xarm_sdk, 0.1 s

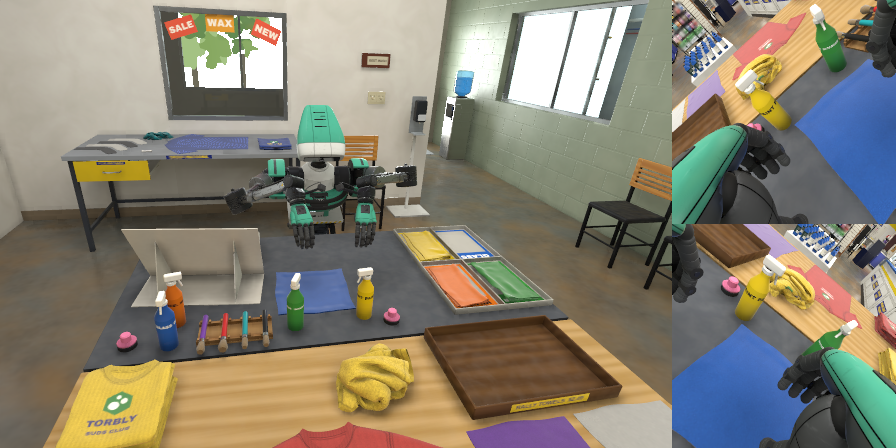R 652 -114 158, 3 6 -100, 99 13 4, 52, tips 15 13 124, 21 80 125, 4 81 126, -13 81 122, -27 83 110. L 658 74 157, 2 -7 -100, -98 18 -3, 52, tips 15 -13 124, 21 -80 125, 4 -80 125, -13 -81 121, -28 -83 110. Base. Camera 1923 -259 806, -89 17 -41, 17 98 4
right.set_servo_cartesian([652.4, -114.0, 158.5, 177.6, -3.3, 97.5])
right.set_gripper_position(461)
right.move_thumb(15.0, 13.4, 124.4)
right.move_index(21.4, 80.3, 125.1)
right.move_middle(3.7, 80.6, 125.5)
right.move_ring(-12.9, 80.9, 121.7)
right.move_little(-27.3, 82.9, 109.6)
left.set_servo_cartesian([658.0, 74.2, 157.2, -178.4, -3.5, -100.4])
left.set_gripper_position(460)
left.move_thumb(14.7, -13.3, 124.3)
left.move_index(21.2, -80.4, 125.1)
left.move_middle(3.8, -80.0, 125.4)
left.move_ring(-12.8, -80.9, 121.3)
left.move_little(-27.7, -82.9, 109.6)
base.move(0.0, 0.0, 0.0)

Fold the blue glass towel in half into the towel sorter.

right.set_servo_cartesian([651.6, -113.0, 159.1, 177.6, -3.3, 97.5])
right.set_gripper_position(463)
right.move_thumb(15.2, 13.6, 124.4)
right.move_index(21.3, 80.5, 125.1)
right.move_middle(3.7, 80.8, 125.5)
right.move_ring(-12.9, 80.3, 121.7)
right.move_little(-27.2, 82.9, 109.6)
left.set_servo_cartesian([657.2, 75.1, 157.7, -178.4, -3.6, -100.4])
left.set_gripper_position(458)
left.move_thumb(14.8, -13.8, 124.3)
left.move_index(21.2, -80.6, 125.1)
left.move_middle(3.9, -79.3, 125.3)
left.move_ring(-12.7, -81.3, 121.3)
left.move_little(-27.8, -83.1, 109.5)
base.move(11.2, -27.0, 0.7)
